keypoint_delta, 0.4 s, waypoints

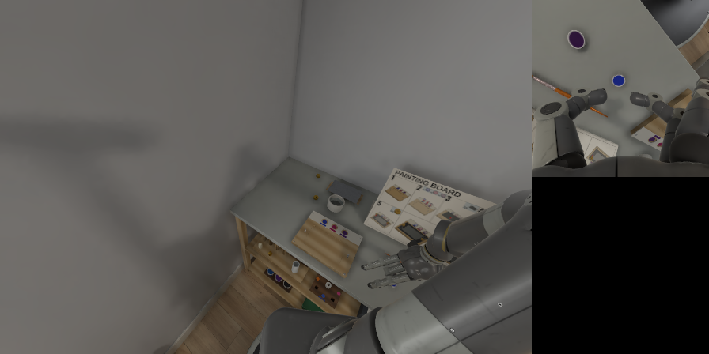R 491 740 258, -4 100 0, -100 -4 0, 35, tips 0 -33 159, 30 122 159, 0 25 158, -30 123 159. Base. Camera 808, 0 68 73, 100 0 0

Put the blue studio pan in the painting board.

R500505500508501500494501500t500499499i500502498m500506502r500502498 B500500500
